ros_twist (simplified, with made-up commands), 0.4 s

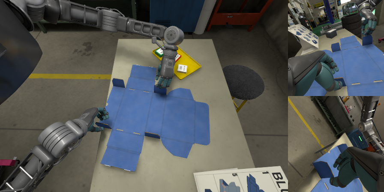R 364 -40 99, 33 12 -94, -34 94 0, 30, tips 15 24 124, 21 69 125, 4 69 125, -12 70 121. L 555 236 104, -28 -10 -95, -33 94 0, 31, tips 15 -24 125, 21 -69 126, 4 -70 125, -12 -70 122. Base. Camera 603 -173 667, -15 48 -87, 97 26 -2

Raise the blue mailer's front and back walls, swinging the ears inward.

right_twist: {linear: {x: -0.001, y: 0.013, z: -0.074}, angular: {x: 0.22, y: -0.62, z: -0.02}}
right_gripper: {position: 0.030}
right_thumb: {thumb_x: 0.000, thumb_y: 0.000, thumb_z: 0.000}
right_index: {index_x: 0.000, index_y: 0.000, index_z: 0.000}
right_middle: {middle_x: 0.000, middle_y: 0.000, middle_z: 0.000}
right_ring: {ring_x: 0.000, ring_y: 0.000, ring_z: 0.000}
left_twist: {linear: {x: 0.011, y: -0.007, z: -0.073}, angular: {x: -0.22, y: 0.62, z: -0.02}}
left_gripper: {position: 0.031}
left_thumb: {thumb_x: 0.000, thumb_y: 0.000, thumb_z: 0.000}
left_index: {index_x: 0.000, index_y: 0.000, index_z: 0.000}
left_middle: {middle_x: 0.000, middle_y: 0.000, middle_z: 0.000}
left_ring: {ring_x: 0.000, ring_y: 0.000, ring_z: 0.000}
cmd_vel: {linear: {x: 0.000, y: 0.000}, angular: {z: 0.000}}
